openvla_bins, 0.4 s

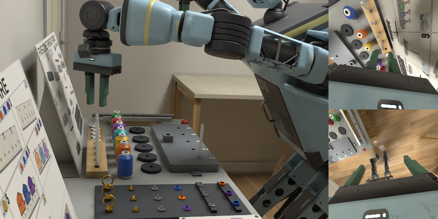R 66 -315 1410, -7 97 25, -7 -26 96, 110. L -170 -23 984, -6 96 26, -91 -16 39, 26. Base. Camera 383, 7 -97 -25

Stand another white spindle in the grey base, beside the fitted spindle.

128 128 128 128 128 128 255 127 157 134 128 128 128 61 128 128 128
